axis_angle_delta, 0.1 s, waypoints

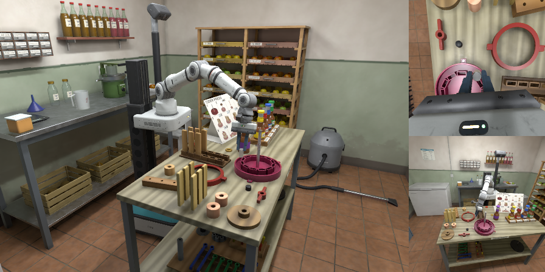R 679 -428 150, -1 -28 -96, -100 5 0, 21. Base. Camera 902 -1566 647, -32 88 -35, 94 34 0

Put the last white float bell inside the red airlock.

position: 0.1 6.0 5.5; rotation: 0.14 0.10 0.98 1.5; gripper: 1.9
base: 0.0 0.0 0.0
